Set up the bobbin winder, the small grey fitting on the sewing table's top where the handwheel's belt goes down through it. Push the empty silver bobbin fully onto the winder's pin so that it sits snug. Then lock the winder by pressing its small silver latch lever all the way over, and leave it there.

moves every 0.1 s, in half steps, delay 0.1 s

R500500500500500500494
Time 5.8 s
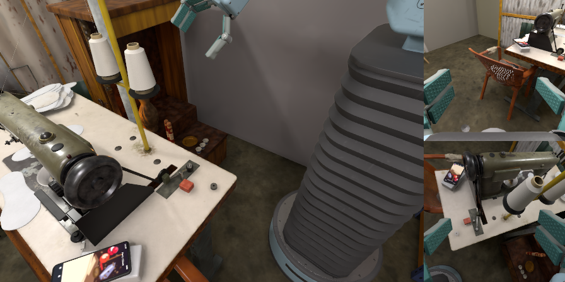C542 R489543378435573478445476580120e529477446 L590584246404529496496498600120e677567299

R500508498500498498500
R501520496499494496480
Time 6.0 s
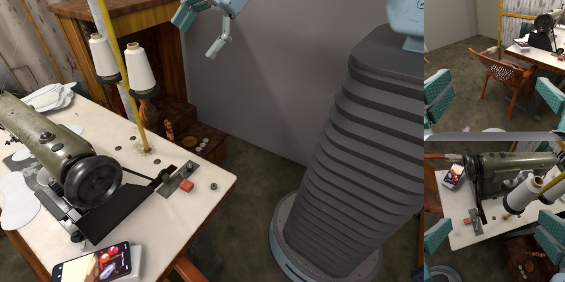C542 R489543378436573478445476580116e529477446 L590585246404529496496498600120e677567299

R503542492497488494500
R504564487495480493473
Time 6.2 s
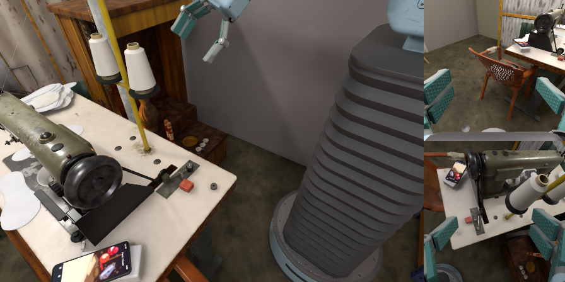C542 R489546377438574476442477578101e528479446 L590585246404529496496498600120e677567299

R506582485493478491500
R506594483489476489469e501668540
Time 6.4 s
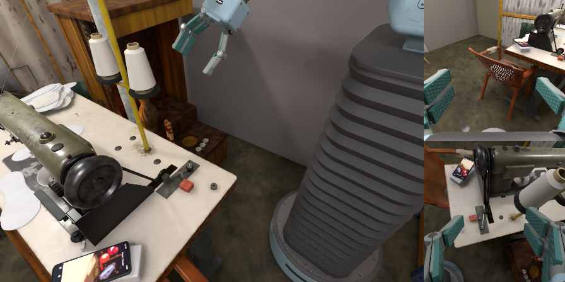C542 R489554376442576469435481574084e526489450 L590585246404529496496498600120e677567299

R509600479489476491500e525692537
R513602476487478494470
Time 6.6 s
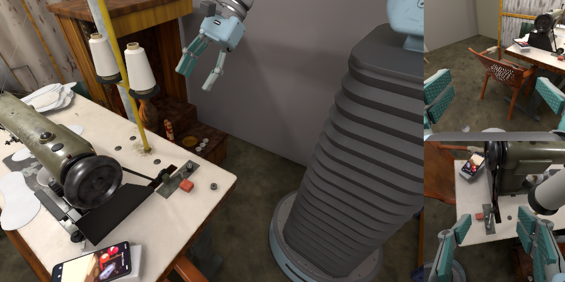C542 R490565374448576461428486568064e526505454 L590584246404529496496498600120e677567299

R515604476489482495500
R517602474490484497477
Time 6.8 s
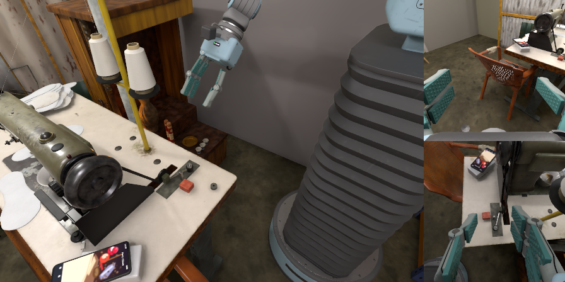C542 R491576372453576454423491563045e530524456 L590584246404529496496498600120e677567299

R518602471492486501500
R517602474494488503500
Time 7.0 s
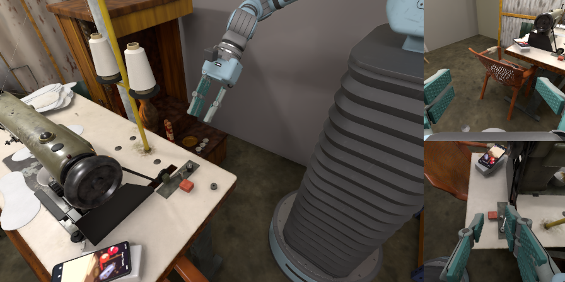C542 R492587369456574449419493559030e536541455 L590584246404529496496498600120e677567299

R519602473494490503500
R519602473497490504500
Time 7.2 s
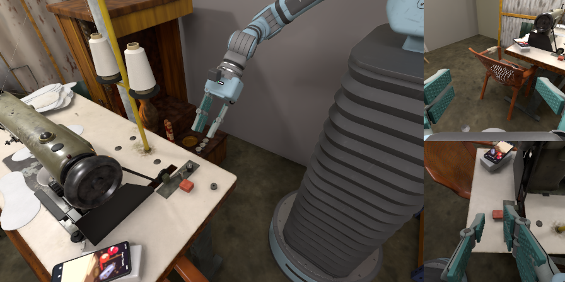C542 R494598366458573445417494555030e544554452 L590584246404529496496498600120e677567299

R518600471499490508500
R520598471501490508500
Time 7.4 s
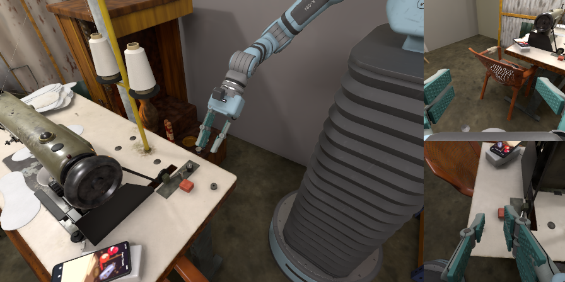C542 R496609363459571443415493552030e552563446 L590584246404529496496498600120e677567299

R522592471503492508500
R519578475505492509500
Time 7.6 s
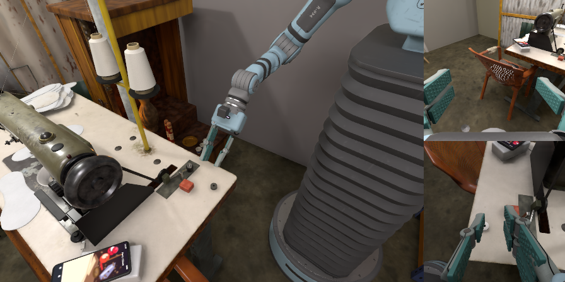C542 R498619359459570442414490549030e559570440 L590584246404529496496498600120e677567299

R514560482505494507500
R509540489503496506500
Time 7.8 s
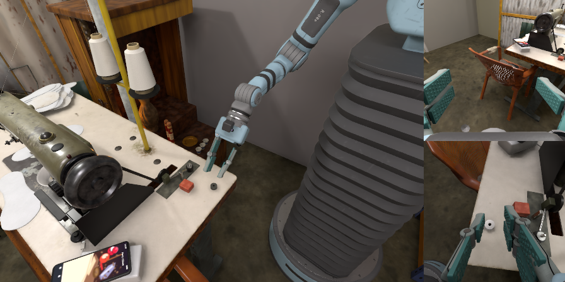C542 R500627357458570442413486547030e564575434 L590585246404529496496498600120e677567299

R505520493
hold
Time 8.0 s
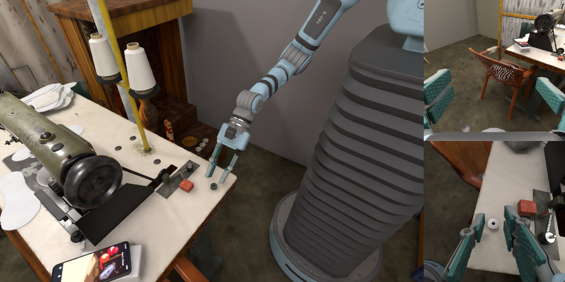C542 R501631356457569442412484545030e566576431 L590585246404529496496498600120e677567299

hold
R498502502
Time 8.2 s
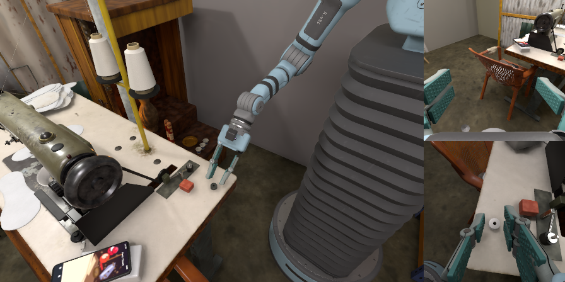C542 R501631356457569442412484545030e566577431 L590584246404529496496498600120e677567299

R496508499
R495514495
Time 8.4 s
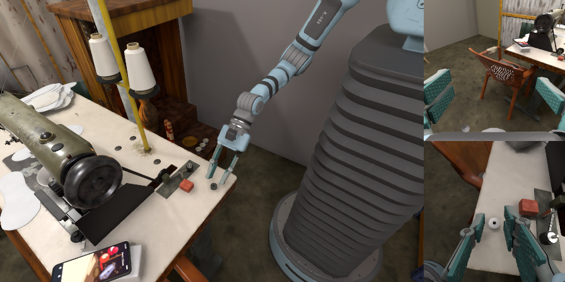C542 R501631356457569442412484546030e566576431 L590584246404529496496498600120e677567299

R495520493
R493520493
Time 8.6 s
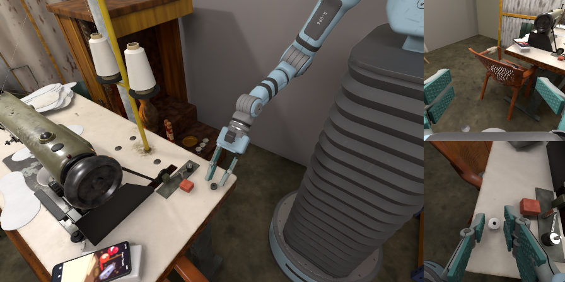C542 R500633355457569442412484545030e566577429 L590584246404529496496498600120e677567299

R493518495
R496512497
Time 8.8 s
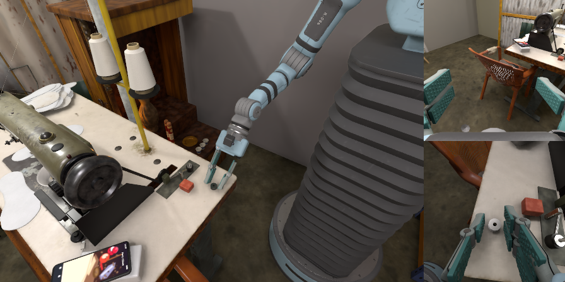C542 R499636354457569442412484545030e566577427 L590584246404529496496498600120e677567299

R498506498
hold
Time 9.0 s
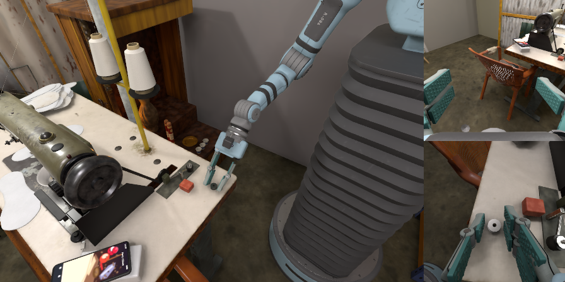C542 R499636354457569442412484546030e565577426 L590584246404529496496498600120e677567299

hold
hold
R500502500500500500484
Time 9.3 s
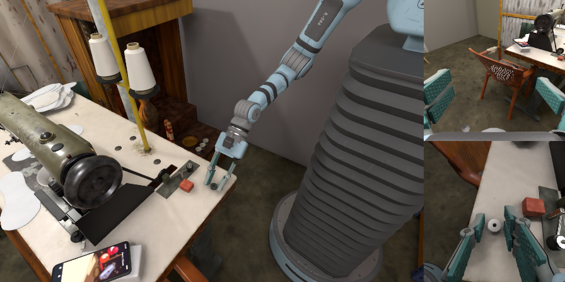C542 R499636354457569442412484546030e565577426 L590584246404529496496498600120e677567299

hold
hold
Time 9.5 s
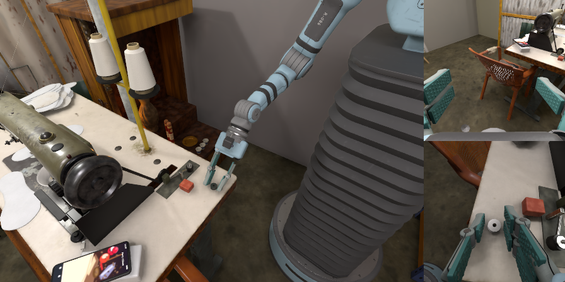C542 R499636354457569442412484546029e565577426 L590584246404529496496498600120e677567299

hold
hold
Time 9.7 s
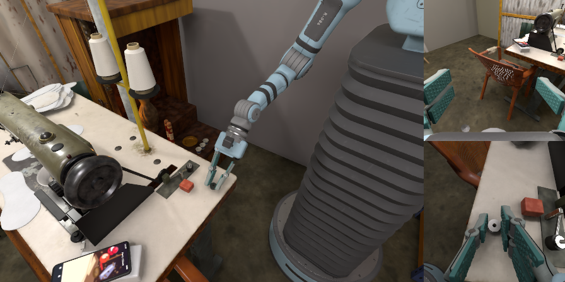C542 R499636354457569442413483546020e565577426 L590584246404529496496498600120e677567299

R502502498502500498492
R500496500
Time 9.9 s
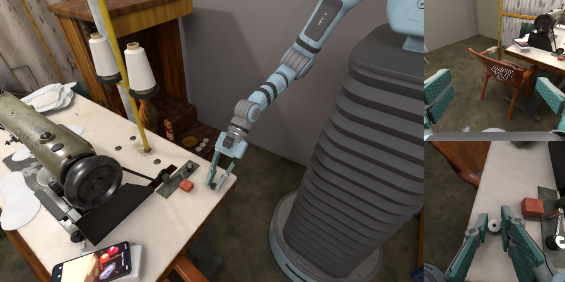C542 R499636354457569442413483546020e566577426 L590584246404529496496498600120e677567299

R501484504
R488468514498502500500
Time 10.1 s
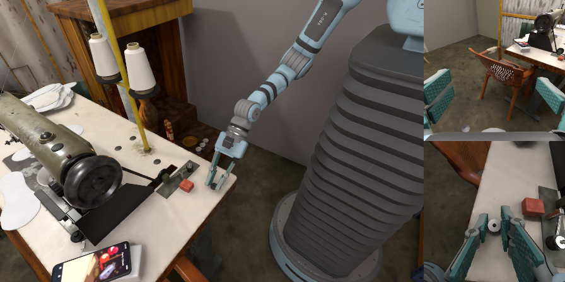C542 R499636354457570443412484545019e565577426 L590585246404529496496498600120e677567299

R467456526496504503500
R450450537496504503500
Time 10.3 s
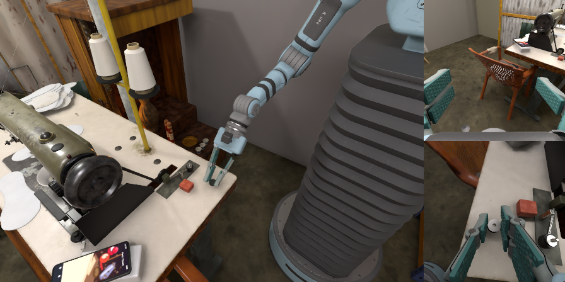C542 R497632356457569442413484546019e565577428 L590585246404529496496498600120e677567299

R439448546498508502500
R436460551500512500500
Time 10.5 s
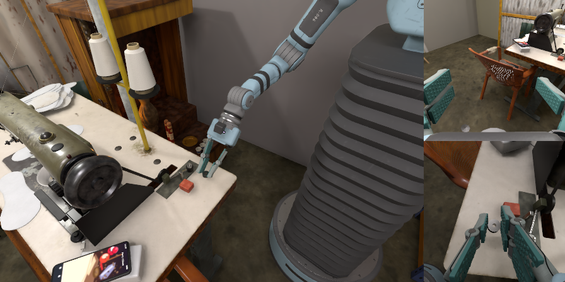C542 R491626360455568442414484548019e561574433 L590584246404529496496498600120e677567299

R442484552502514500500
R453502544502514500500
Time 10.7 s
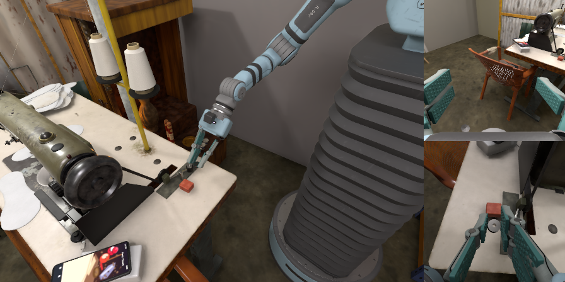C542 R485623365453569444416485552019e556570437 L590584246404529496496498600120e677567299

R471516528502510500500
R487516512
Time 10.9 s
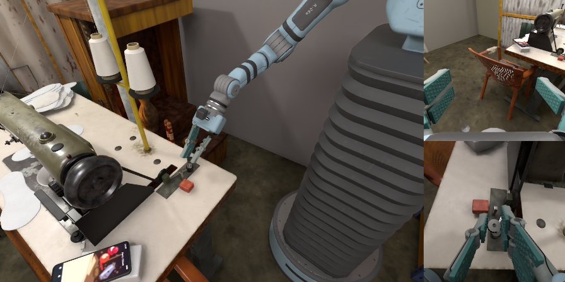C542 R480623370451569447418485555019e553568439 L590584246404529496496498600120e677567299

hold
R500502500
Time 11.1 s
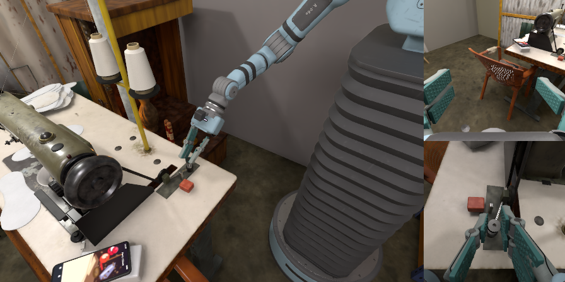C542 R479625371450569448419484556019e552568438 L590584246404529496496498600120e677567299

hold
R500500500500502500500
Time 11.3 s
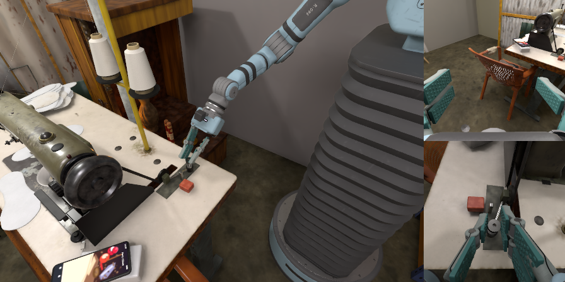C542 R479625371450569448419484556019e553568438 L590584246404529496496498600120e677567299

hold
R500500502500500500500
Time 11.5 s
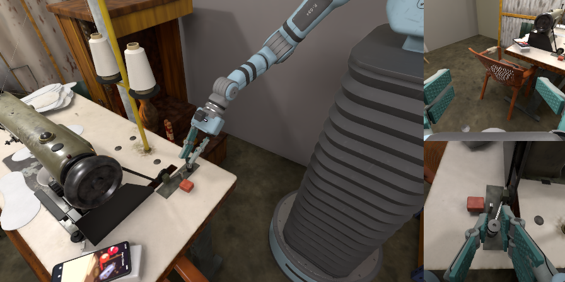C542 R479625371450569448419484557019e553568437 L590584246404529496496498600120e677567299

hold
hold
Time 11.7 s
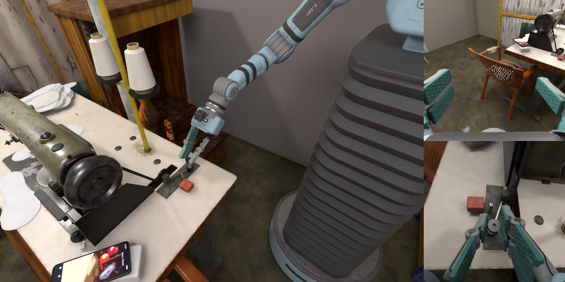C542 R479625371450569448419484557019e553568437 L590584246404529496496498600120e677567299

R500502500
R500506500
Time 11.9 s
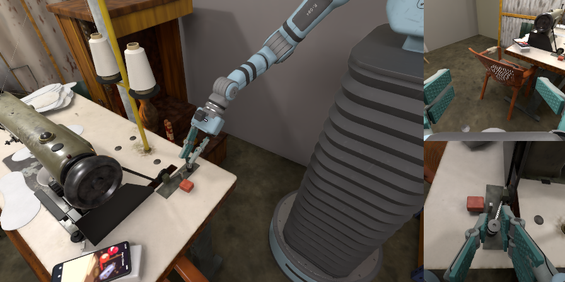C542 R479625371450569448419484557019e553568438 L590584246404529496496498600120e677567299

R500508502
R500508502
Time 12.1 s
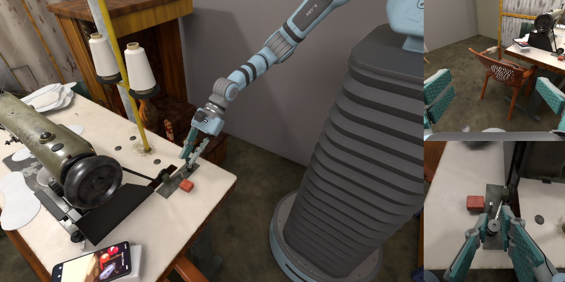C542 R479626371450569448419484557019e553569437 L590584246404529496496498600120e677567299

R500510500
R500510500
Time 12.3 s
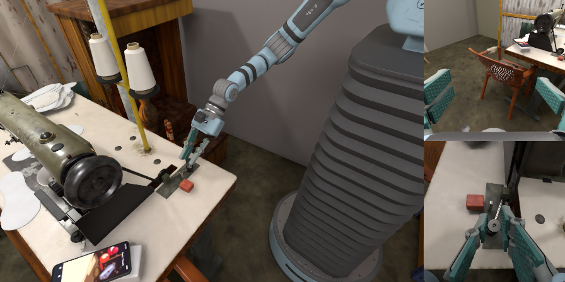C542 R479627371450569448419484557019e553569437 L590584246404529496496498600120e677567299

R500510500
R500510500
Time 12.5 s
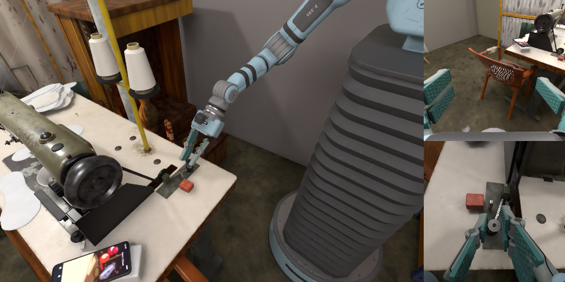C542 R479628371450569448419484557019e553569436 L590584246404529496496498600120e677567299

R500510500
R502510500
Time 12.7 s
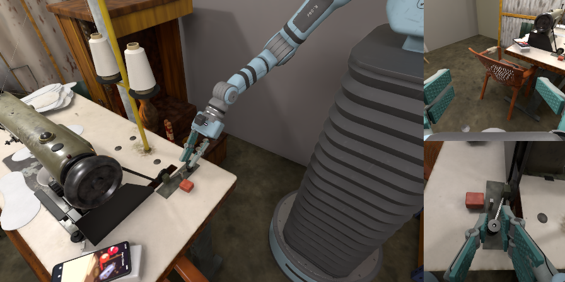C542 R479629371450569448419484557019e553570435 L590584246404529496496498600120e677567299

R500510502
R500508502
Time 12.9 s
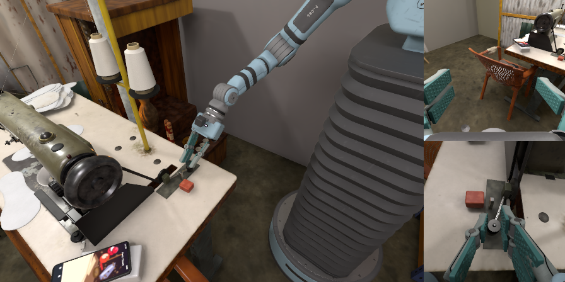C542 R479630371450569448419484557019e553570435 L590584246404529496496498600120e677567299

R500508502
R500508500
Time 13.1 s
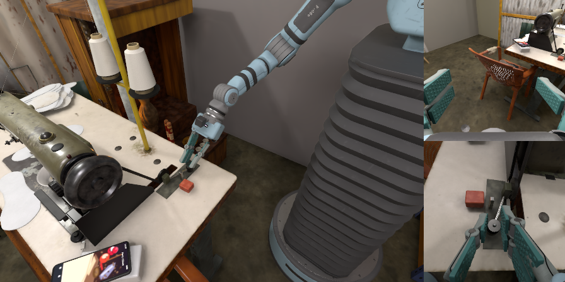C542 R479630371450569448419484557019e554570435 L590584246404529496496498600120e677567299

hold
hold
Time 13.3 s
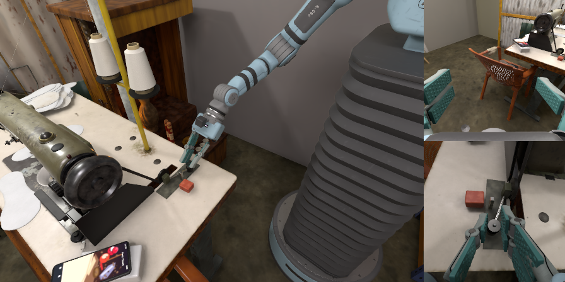C542 R479630371449569448419484557019e554570434 L591584246404529496496498600120e677567299

R500504500
R500500500502500498511
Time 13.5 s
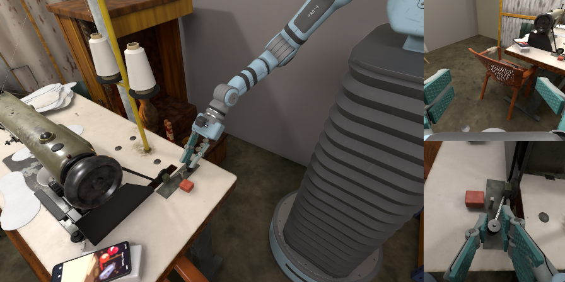C542 R479630371449569448419484557019e554570434 L590584246404529496496498600120e677567299

hold
hold
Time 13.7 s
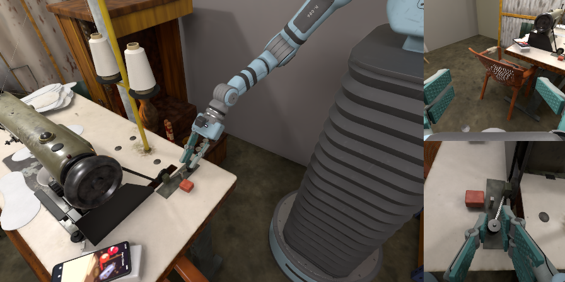C542 R479631371450570448419484557025e554570435 L590585246404529496496498600120e677567299

hold
R502496500
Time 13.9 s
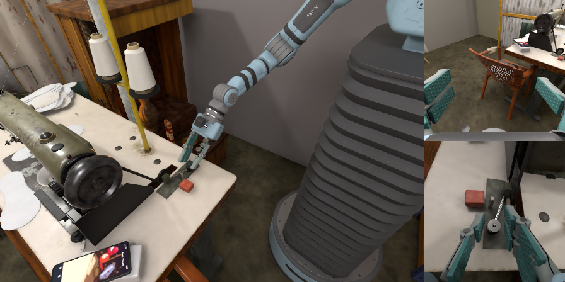C542 R479631371450570448419484557031e553570435 L590584246404529496496498600120e677567299

R500486500498500500500
R498474498498502498491
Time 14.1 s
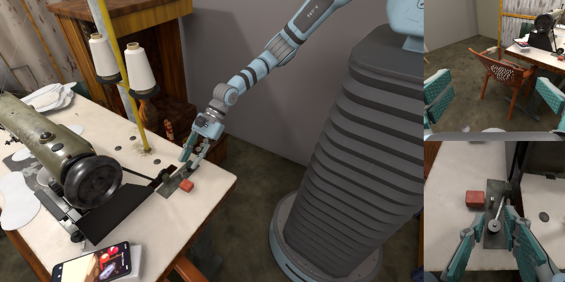C542 R480630371450570448419484557031e553570435 L590584246404529496496498600120e677567299

R492468489496506497500
R487468476491508495479
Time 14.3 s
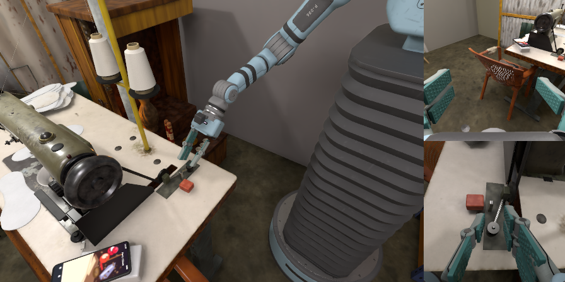C542 R479627371450569448420485558024e553569436 L590584246404529496496498600120e677567299

R474480453485512494500
R466494438483516492486
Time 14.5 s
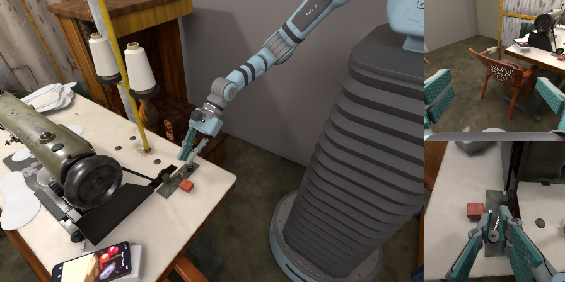C542 R477624367450568447421489561008e552569435 L590584246404529496496498600120e677567299

R468508444485514492500
R481516462489510493500
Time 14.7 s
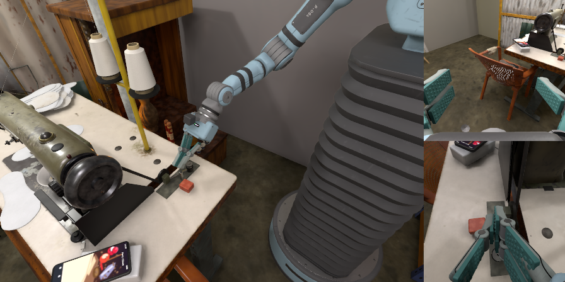C542 R473624360449567446425496566000e550570428 L590584246404529496496498600120e677567299

R494518487494506497500
R505516507
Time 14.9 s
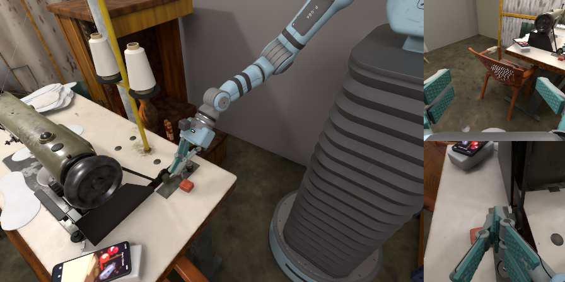C542 R472626357449566445427500568000e549571422 L590585245404529496496498600120e677567299

R510512517
R512510517
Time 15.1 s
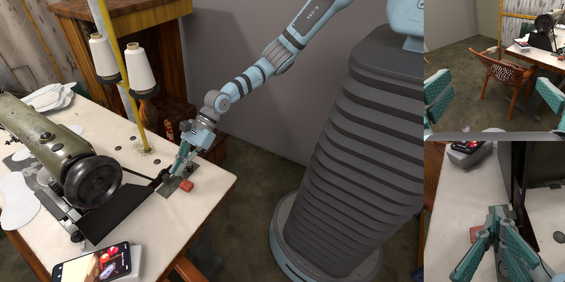C542 R472627358448565445427500569000e549571422 L590585246404529496496498600120e677567299

R515514520
R515518520
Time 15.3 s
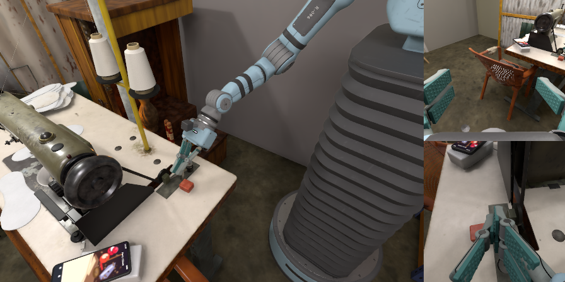C542 R474628360448565445427500569000e550571423 L590585245404529496496498600120e677567299

R508508513
R506506511
